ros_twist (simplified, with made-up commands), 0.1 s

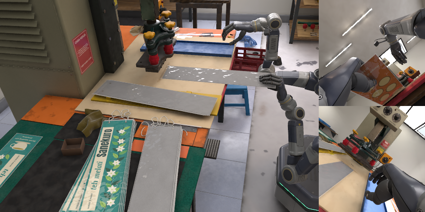R 590 -160 881, 62 11 -78, 76 13 63, 30, tips 15 24 124, 21 69 125, 4 69 125, -12 70 122, -28 72 109. L 402 -3 761, 97 -5 23, 24 14 -96, 0, tips 15 -41 124, 21 -54 126, 4 -52 124, -12 -49 122, -28 -51 109. Base. Camera 422 1336 1580, 29 -75 -59, -95 -30 -9

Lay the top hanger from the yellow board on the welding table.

right_twist: {linear: {x: 0.000, y: 0.000, z: 0.000}, angular: {x: 0.00, y: 0.00, z: 0.00}}
right_gripper: {position: 0.030}
right_thumb: {thumb_x: 0.000, thumb_y: 0.000, thumb_z: 0.000}
right_index: {index_x: 0.000, index_y: 0.000, index_z: 0.000}
right_middle: {middle_x: 0.000, middle_y: 0.000, middle_z: 0.000}
right_ring: {ring_x: 0.000, ring_y: 0.000, ring_z: 0.000}
right_little: {little_x: 0.000, little_y: 0.000, little_z: 0.000}
left_twist: {linear: {x: 0.000, y: 0.000, z: 0.000}, angular: {x: -0.01, y: 0.07, z: 0.01}}
left_gripper: {position: 0.000}
left_thumb: {thumb_x: 0.000, thumb_y: 0.031, thumb_z: 0.005}
left_index: {index_x: 0.002, index_y: -0.023, index_z: 0.002}
left_middle: {middle_x: -0.001, middle_y: -0.016, middle_z: 0.001}
left_ring: {ring_x: 0.000, ring_y: -0.016, ring_z: 0.001}
left_little: {little_x: -0.001, little_y: -0.020, little_z: 0.000}
cmd_vel: {linear: {x: 0.000, y: 0.000}, angular: {z: 0.00}}
